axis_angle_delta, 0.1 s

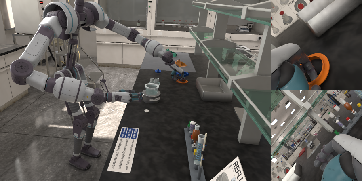R 635 -243 942, 34 93 -12, 94 -34 -1, 51, tips 22 22 153, 30 94 155, 6 94 155. L 745 497 799, 0 0 -100, -98 -18 0, 1, tips 24 -41 133, 28 -70 135, 9 -54 86. Base. Camera 1139 -1455 1512, -36 85 -39, 92 40 3

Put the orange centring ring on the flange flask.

right position: 0.0 0.0 0.0; gripper: 5.2; thumb: 0.0 0.0 0.0; index: 0.0 0.0 -0.1; middle: 0.0 0.0 0.0
left position: 0.0 0.0 -0.1; gripper: 0.0; thumb: 0.1 -0.5 -0.2; index: 0.1 0.5 -0.2; middle: 0.0 0.0 -0.3
base: 0.0 0.0 0.0
